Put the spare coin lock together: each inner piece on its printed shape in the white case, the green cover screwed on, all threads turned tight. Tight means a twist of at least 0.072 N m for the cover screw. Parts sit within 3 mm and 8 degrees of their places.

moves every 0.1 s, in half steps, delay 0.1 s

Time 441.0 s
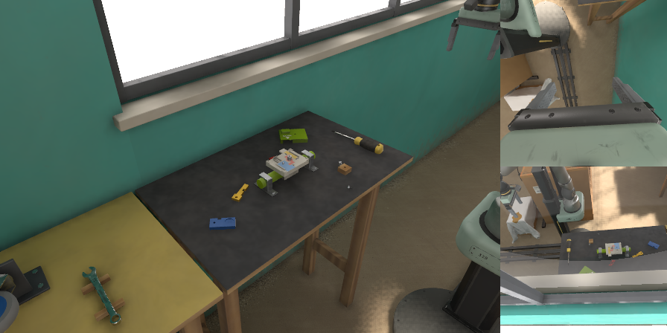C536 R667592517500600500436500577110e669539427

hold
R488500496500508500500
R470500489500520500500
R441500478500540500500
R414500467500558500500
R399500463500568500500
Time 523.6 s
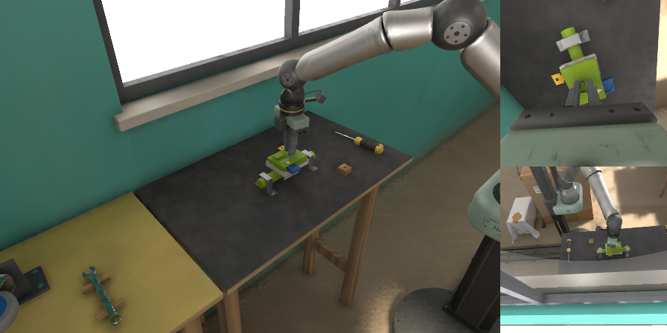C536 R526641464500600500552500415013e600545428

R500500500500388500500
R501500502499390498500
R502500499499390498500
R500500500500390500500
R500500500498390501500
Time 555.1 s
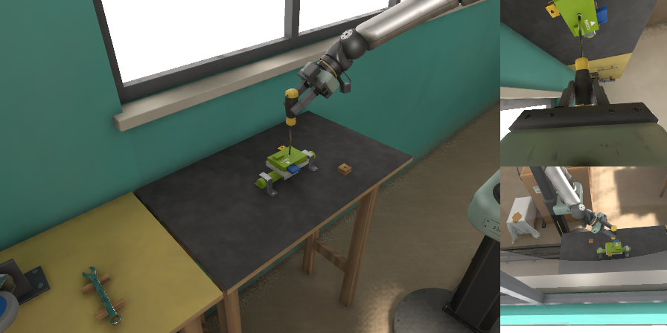C536 R524606463427561468541501409033e643528456

R499480506501502497500
R497480509500504500500
R496492508
hold
hold
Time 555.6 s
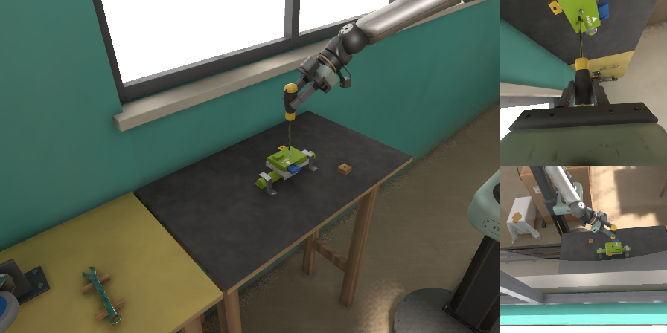C536 R523603465427562470539500408033e642527454

hold
hold
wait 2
R509490503502496496500
R526484509504490492500
R561488521510476483500
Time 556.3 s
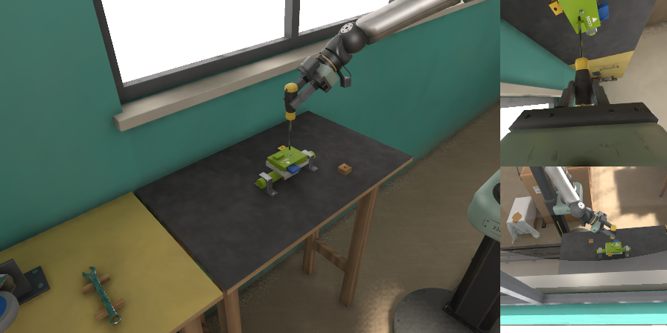C536 R524602465428563469540500408033e643527453

R596502534516462474500
R609516539520454469500
R608528540526450467500e504504509
R599546539531446467500
R593560536536442468500
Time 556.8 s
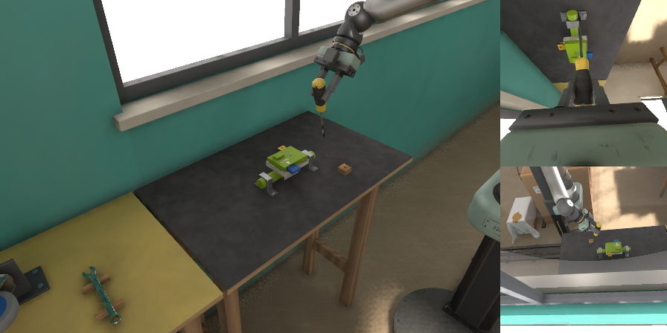C536 R547604473457582461569502427033e645525452

R584574534542438473500
R578582536547436477500
R573584540551436482500
R570582539551436487500e504490481
R569580540552436494500
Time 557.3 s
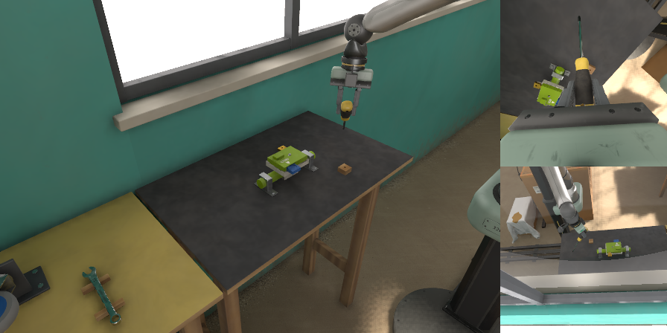C536 R570624483495599486597502477033e643525450

R564580541552436501500
R557572536549440508500
R549564532544444511500
R536548521533458509500
R517528508516476506500
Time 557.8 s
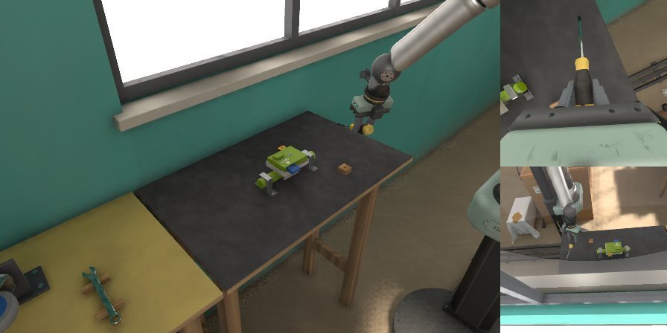C536 R587644494489595529594501533033e645522444

R507512503508488504500
R507508503505494504500
R506506501504494502500
R505508504506494501500
R505508504506494501500
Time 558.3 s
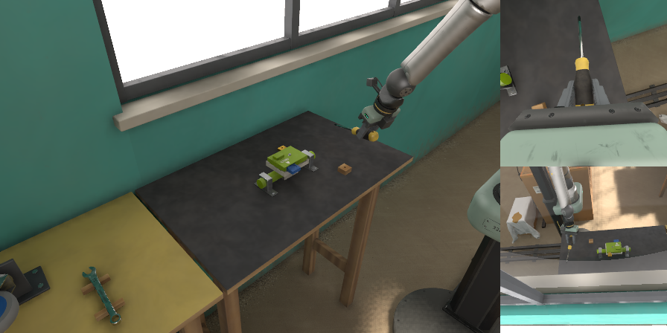C536 R590648496481591536589501546033e642522441

R504510502504494502500
R507516503502494503500
R507518503502494503500
R506506501505494504500e433512437
R506496501507494503500e436512432
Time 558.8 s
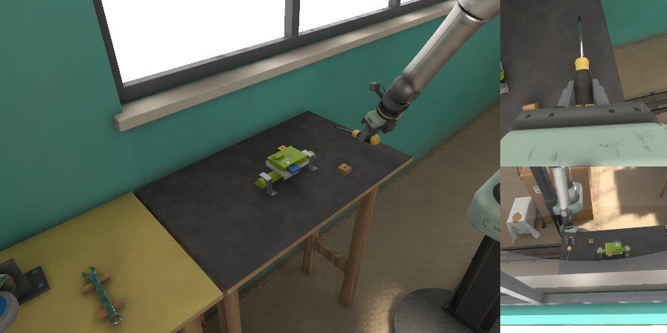C536 R591652497476590538586501551033e634523436

R506498501506494501500e453514452
R506504505504494502500
R505506507505494504500
R503504505507494503500
R505506504506494501500
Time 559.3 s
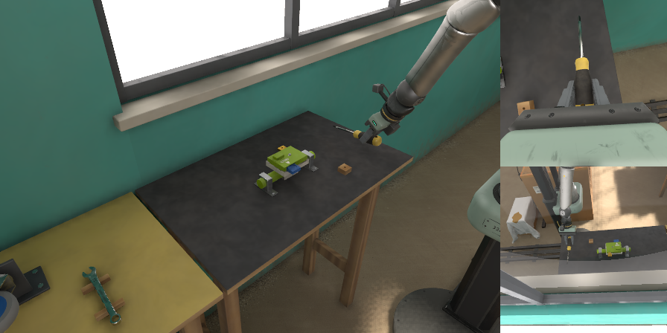C536 R593653497472587540583501556033e622527424

R508506504504494502500
R506508505505494504500
R509522506508490504500
R509532506509486506500
R508530504506492505500
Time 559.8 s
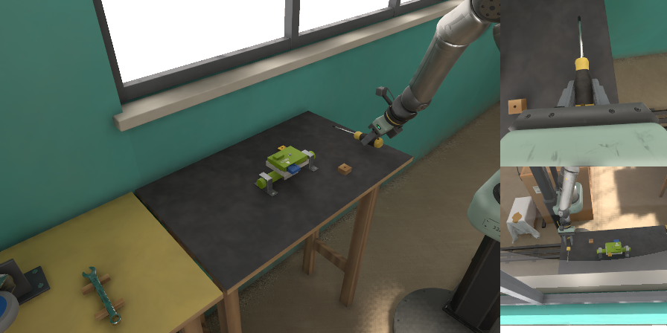C536 R594656498466584542578500562033e612533421

R506522501502498503500
hold
hold
R500500500
hold
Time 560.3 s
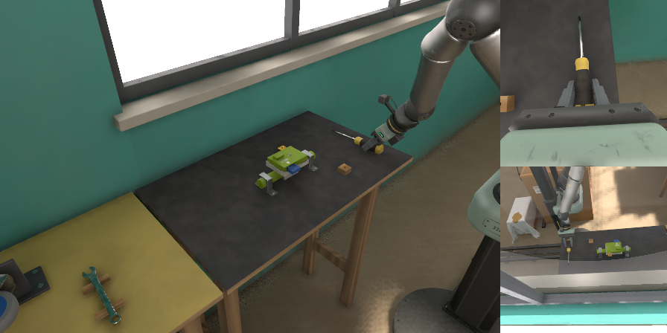C536 R595661499462582543576500565033e605539422

R498500501500500500513
hold
hold
hold
hold
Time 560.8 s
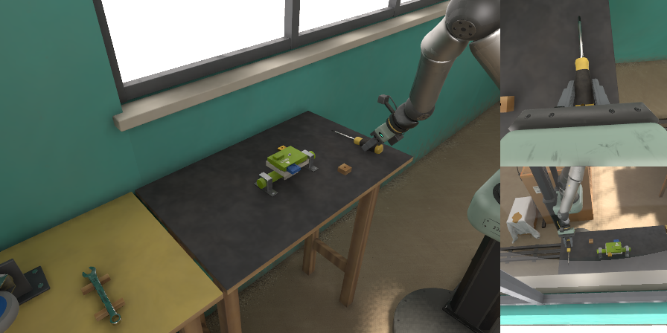C536 R595661499462582543576500565033e605539422

hold
hold
hold
R502498499
R502486499
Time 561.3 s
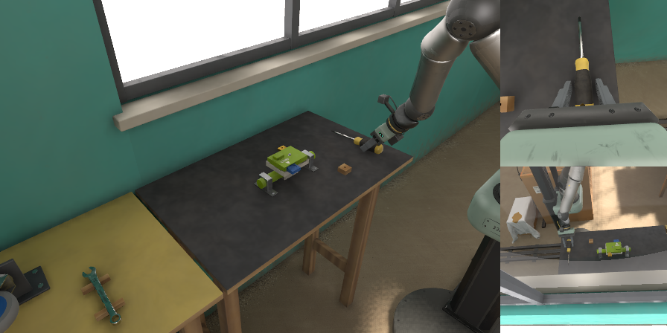C536 R595661499462582543576500565046e605539422

R500468500e532472490
R498442501e565446485
R498422501e600428487
R501420502e612428493
R501430502e607442500
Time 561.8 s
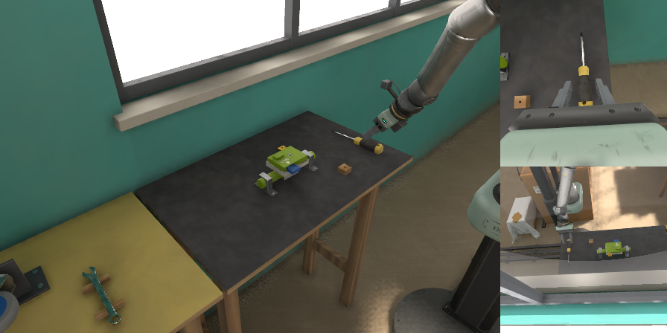C536 R595647499462582543576500565046e619528420

R500450500
R500470500
R498486501
hold
hold
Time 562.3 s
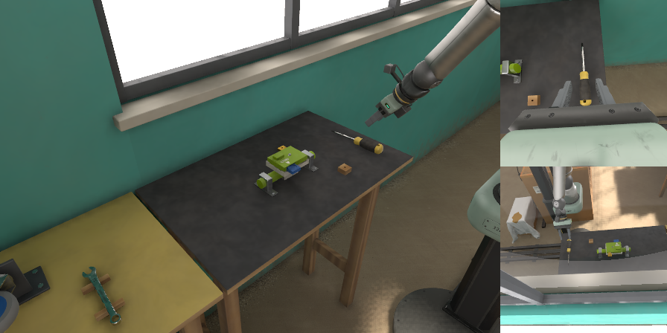C536 R595637499462582543576500565046e638519420

hold
hold
hold
hold
hold
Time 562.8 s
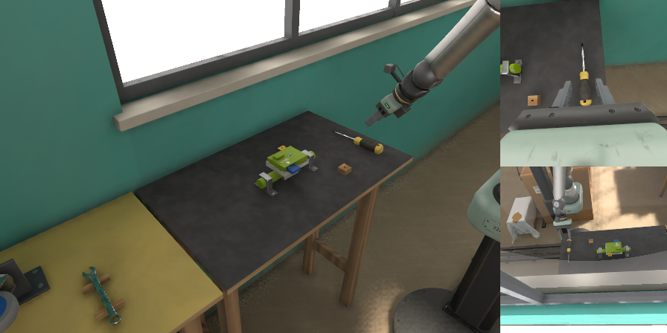C536 R595637499462582543576500565046e638519420

hold
hold
hold
hold
hold
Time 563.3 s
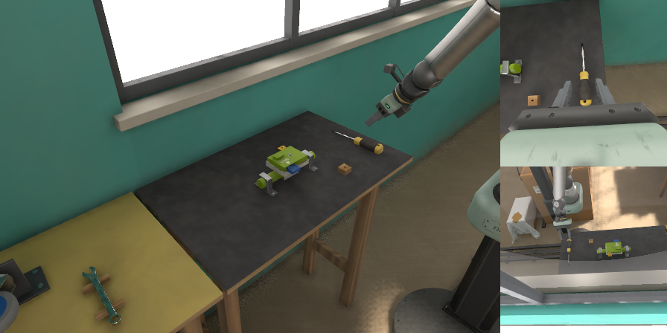C536 R595637499462582543576500565046e638519420

done
